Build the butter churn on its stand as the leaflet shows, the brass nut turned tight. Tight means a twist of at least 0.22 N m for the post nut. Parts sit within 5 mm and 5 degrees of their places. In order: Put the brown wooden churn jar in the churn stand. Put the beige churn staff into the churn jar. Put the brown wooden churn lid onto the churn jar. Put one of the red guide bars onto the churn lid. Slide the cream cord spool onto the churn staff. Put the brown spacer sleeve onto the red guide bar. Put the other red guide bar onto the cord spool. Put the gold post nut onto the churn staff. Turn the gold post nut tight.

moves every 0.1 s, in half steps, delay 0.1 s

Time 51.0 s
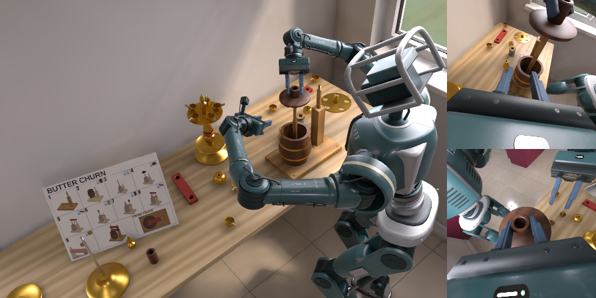C544 R539750570493561421400501509035e608752625 L511767557556550566576500435036e495738448

R500562500
R500574500
R501584502
R500584503
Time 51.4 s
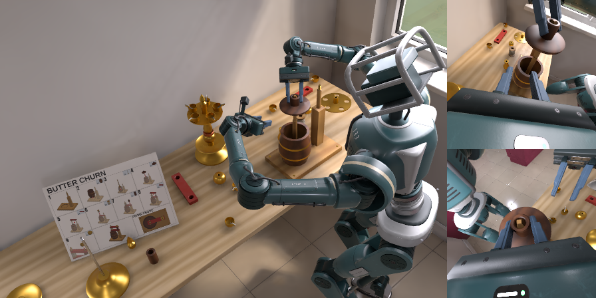C544 R539762570493561421400501509035e611757626 L511767557556550566576500435036e495737448

R500582503500502500500
R500582500
R500574500
R500564500
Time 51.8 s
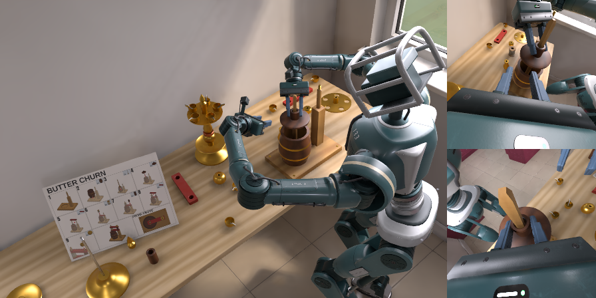C544 R539780570492561421401501510035e615764625 L511767557556550566576500435036e495737448

R501546502
R501530502
R500520500
R499518498
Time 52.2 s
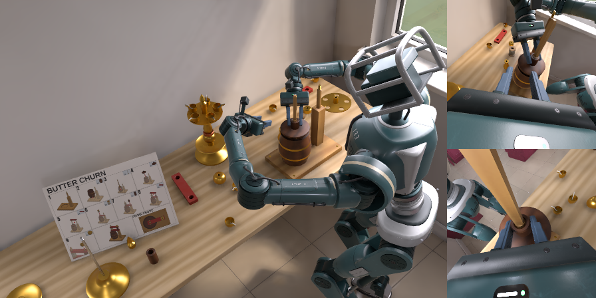C544 R539790570492561421401501510035e617768625 L511767557556550566576500435036e495737448

R500512500
hold
hold
hold
R500502500500500500519 L500500500500500500532
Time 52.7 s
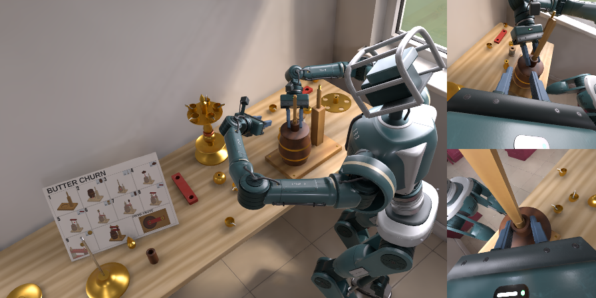C544 R539792570492561421401500510035e617769625 L511767557556550566576500435036e495737448

hold
hold
hold
hold
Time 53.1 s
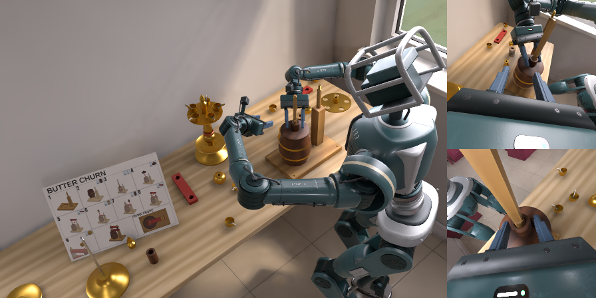C544 R539793570492561421401500510053e617769625 L511767557556550566576500435054e495737448

hold
R501488512 L485510493500496500500
R502470530 L460528482498488501500
R501456559500502500500e509470508 L431548466495474504500
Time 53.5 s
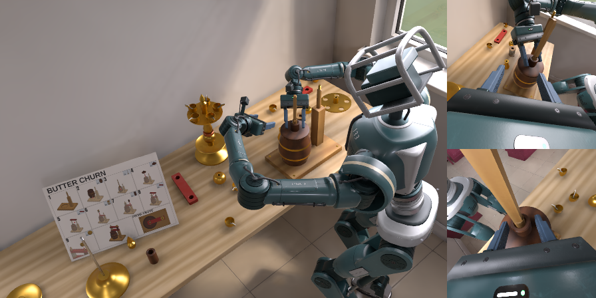C544 R539792571492561421401501510054e617769625 L510767557556550566576500435068e495738447

R499454583502508499500 L410562455494464505500
R500460602502512499500 L398570448491454504500
R503470612500516500500 L392574448489450505500e511500447
R511486613500518500500 L392572448488446504500e511494457
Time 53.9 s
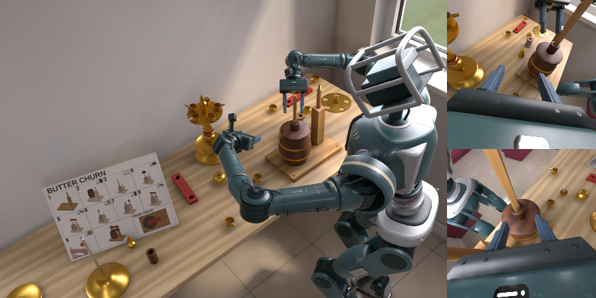C544 R539783586489562422401501515054e619763626 L492779549537554575590500456068e496741437

R523498612500518500500 L391570446488442504500e511490465
R533508610500518500500 L391572443487440502500e508490477
R542516605500518500500 L391570443487442502500e506482491
R542518591500514500500 L393572442487444499500e500482507
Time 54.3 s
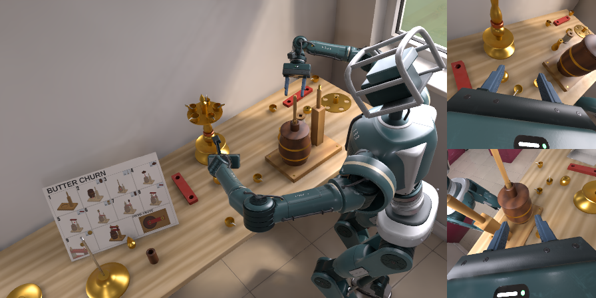C544 R544782610478561424404501528054e625761627 L470794538504561579600499495068e498740429

R536516573500510500500 L392572440489446498500
R521510546 L393572442489450498500e491500529
R510506520 L397576447489454498500e488526528
L415576465493464498500e486544532
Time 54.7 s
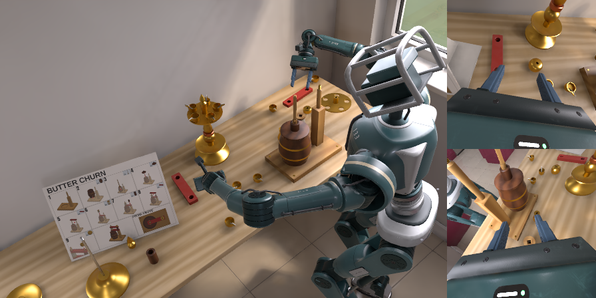C544 R551785625472561426406500535054e630760627 L447809526476568570594499533068e497738432

L442572493496478498500
L470552510497490500500
L490526510
hold
